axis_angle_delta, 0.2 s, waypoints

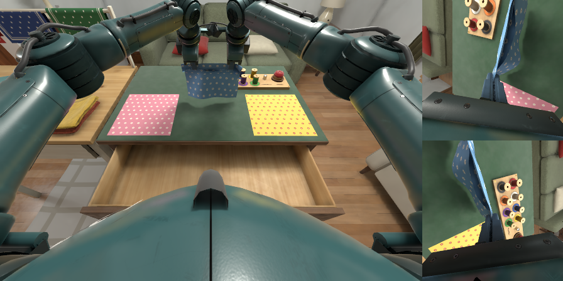R 693 -77 957, 46 0 -89, 89 -2 46, 2. L 694 64 956, 46 0 -89, -89 1 -46, 2. Base. Head 0 52. Camera 105 0 1238, 62 0 -79, 0 -100 0

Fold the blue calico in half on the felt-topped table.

right position: 0.9 0.0 -1.2; rotation: 0.00 -1.00 0.00 1.0; gripper: 0.5
left position: 0.9 0.0 -1.2; rotation: -0.06 -1.00 -0.01 0.9; gripper: 0.5
base: 0.0 0.0 0.0
